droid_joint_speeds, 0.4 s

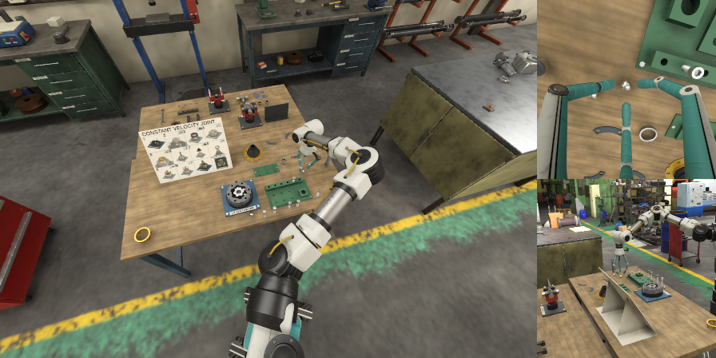R joints 60 131 -90 93 113 -64 -58, 19 -811 49, 0 0 -100, 97 26 0, 39, tips 0 -26 199, 23 13 200, -23 13 199. Torso joints 313. Base. Head -76 56. Camera 44 -82 987, 14 -54 -83, -97 -24 0

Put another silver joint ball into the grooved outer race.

[0.00, 0.00, 0.00, 0.00, 0.00, 0.00, 0.00, 0.77, 0.000, 0.000, 0.000, 0.000, 0.000, 0.000, 0.000, 0.000, 0.000, 0.000, 0.000, 0.000, 0.000, 0.00, 0.00]
